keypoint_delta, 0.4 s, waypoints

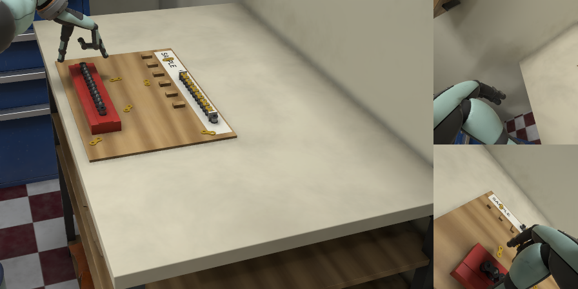R -264 531 1175, 0 100 -2, 95 0 31, 56, tips 13 -7 104, 12 86 105, 6 37 62. L -416 251 1427, 0 100 0, -73 0 -69, 81, tips 13 10 103, 18 -89 104, 3 -90 105. Camera 1426, 2 54 84, 100 -4 0

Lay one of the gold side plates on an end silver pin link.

R503500501504499502495499500t499502500i500495499m500500500 L500500500501500500501500500
